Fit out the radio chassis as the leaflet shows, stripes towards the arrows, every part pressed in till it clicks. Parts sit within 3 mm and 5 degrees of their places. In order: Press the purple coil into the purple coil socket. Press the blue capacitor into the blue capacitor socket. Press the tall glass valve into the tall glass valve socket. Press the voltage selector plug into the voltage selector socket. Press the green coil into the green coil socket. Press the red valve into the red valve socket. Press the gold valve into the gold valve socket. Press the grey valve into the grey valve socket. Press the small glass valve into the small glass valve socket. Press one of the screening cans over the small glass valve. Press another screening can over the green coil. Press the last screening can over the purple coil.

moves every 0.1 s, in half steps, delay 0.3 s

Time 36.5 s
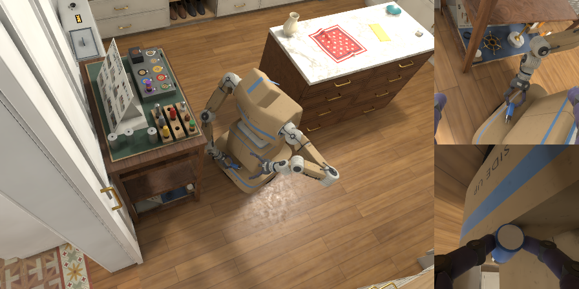C558 R566999514568572490524491597024t500482645i500523646e516910560 L582894456435567536504455589126t500575646i500426647e681858426

R476452500
R467446500
R465446500
R464446500
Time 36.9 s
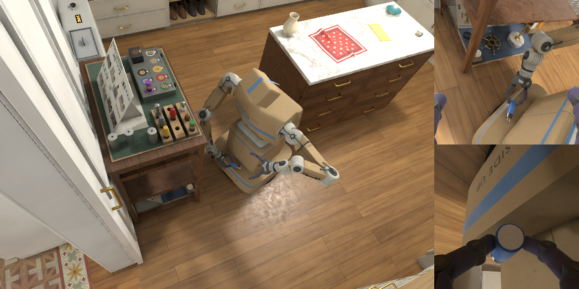C558 R562993513568573490524491597024t500482645i500523646e510907563 L582894456435567536504455589126t500575646i500426647e681858426

R465452502
R471462501
R480470500
R489482502
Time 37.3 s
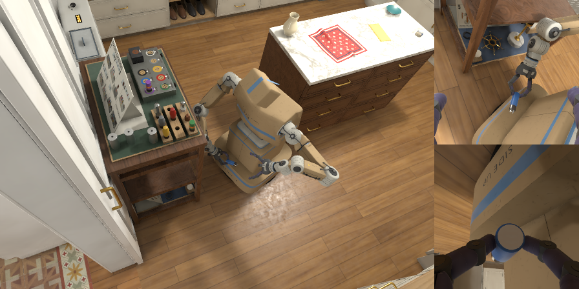C558 R555983513568573490524491597024t500482645i500523646e502902566 L582894456435567536504455589126t500575646i500426647e681858426

hold
hold
hold
R500498500502506498500
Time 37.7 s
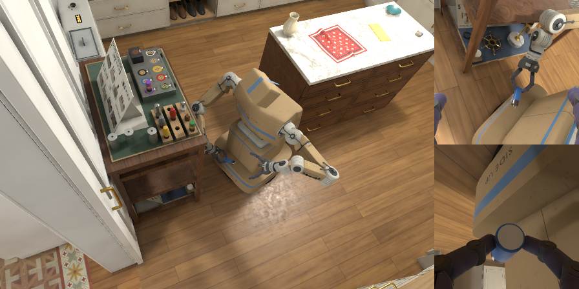C558 R552979513568573490524491597024t500482645i500523646e500900567 L582894456435567536504455589126t500575646i500426647e681858426

R498496498505516497500
R499496496509524495500
R499496496511530494500
R501494496512534490500
R499494496512536490500
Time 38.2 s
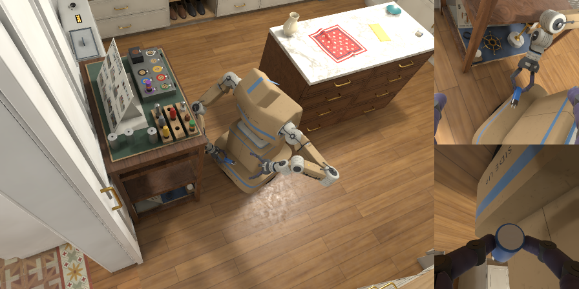C558 R552979513568572488529489595024t500482645i500523646e499900568 L582894456435567536504455589126t500575646i500426647e681858426

R499496494512534490500
R499496494512534488500
R499496496511534486500
R499494496511534486500
